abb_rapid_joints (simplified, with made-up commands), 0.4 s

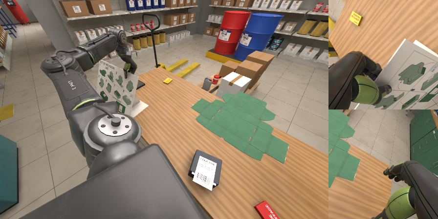R joints 86 30 -62 98 -124 98 -124, 552 -112 1124, 0 0 -100, 100 0 0, 96, tips 15 -12 123, 21 106 124, 4 106 125, -13 107 122, -28 104 102. L joints 69 105 -66 70 89 -81 -32, 218 740 1042, -46 15 -87, -88 -14 45, 0, tips 16 -41 124, 22 -54 125, 5 -52 124, -12 -50 121, -27 -50 109. Torso joints 444. Base. Head 57 46. Camera 66 70 1414, 37 59 -72, 84 -54 0
T_ROB_R: MoveAbsJ [85.9,30.0,-62.1,97.7,-124.1,97.9,-123.6], v10, fine, tool0;
T_ROB_R: g_MoveTo 96.0;
T_ROB_R: Set_thumb [14.9,-12.0,123.1];
T_ROB_R: Set_index [21.1,105.6,124.2];
T_ROB_R: Set_middle [3.9,106.3,125.3];
T_ROB_R: Set_ring [-12.6,106.7,121.6];
T_ROB_R: Set_little [-28.2,104.4,102.2];
T_ROB_L: MoveAbsJ [69.5,105.0,-65.7,70.1,88.7,-81.5,-31.6], v10, fine, tool0;
T_ROB_L: g_MoveTo 0.0;
T_ROB_L: Set_thumb [16.5,-41.2,123.9];
T_ROB_L: Set_index [22.3,-53.5,125.3];
T_ROB_L: Set_middle [4.8,-52.1,124.5];
T_ROB_L: Set_ring [-12.3,-50.2,121.3];
T_ROB_L: Set_little [-27.4,-50.2,108.9];
Set_torso [444.0];
Set_base [0.0,0.0,0.0];
Set_head [57.3,45.8];

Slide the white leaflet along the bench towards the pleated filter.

T_ROB_L: MoveAbsJ [69.6,105.0,-66.0,69.8,89.2,-81.3,-31.8], v10, fine, tool0;
T_ROB_L: g_MoveTo 3.4;
T_ROB_L: Set_thumb [16.4,-36.9,124.4];
T_ROB_L: Set_index [22.8,-57.8,125.4];
T_ROB_L: Set_middle [4.7,-56.9,124.6];
T_ROB_L: Set_ring [-12.4,-55.0,121.3];
T_ROB_L: Set_little [-27.6,-54.3,109.0];
